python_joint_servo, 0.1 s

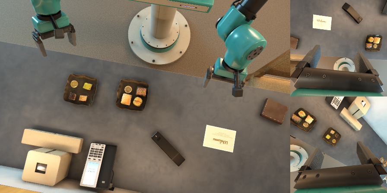R joints -1 6 125 -53 17 172, 570 -329 369, 60 5 -80, 62 -66 42, 94. L joints -9 17 123 -60 24 -130, 600 244 314, 48 -1 -88, -9 -100 -3, 94. Camera 776 0 1058, -12 -2 -99, -17 99 0
right.servo_j([-0.024, 0.113, 2.178, -0.918, 0.302, 2.997])
right.gripper.move(0.094)
left.servo_j([-0.156, 0.290, 2.150, -1.045, 0.427, -2.263])
left.gripper.move(0.094)

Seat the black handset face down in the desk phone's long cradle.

right.servo_j([-0.024, 0.114, 2.178, -0.918, 0.302, 2.996])
left.servo_j([-0.167, 0.371, 2.126, -1.231, 0.426, -1.999])
